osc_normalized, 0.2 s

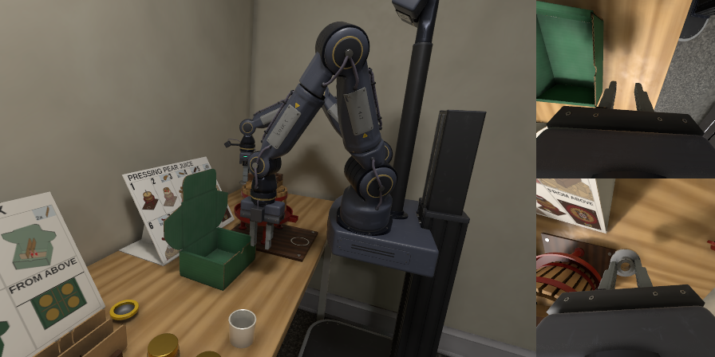R 574 -87 179, 1 -1 -100, 33 -95 1, 31. L 313 338 122, -1 0 -100, -100 -2 1, 32. Base. Camera 48 992 482, 35 -90 -24, -93 -38 6

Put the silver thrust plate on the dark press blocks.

[-0.188, 0.181, 0.255, 0.014, 0.005, 0.061, 0.99, 0.000, 0.000, 0.000, 0.000, 0.000, 0.000, 0.41, 0.000, 0.000, 0.000]
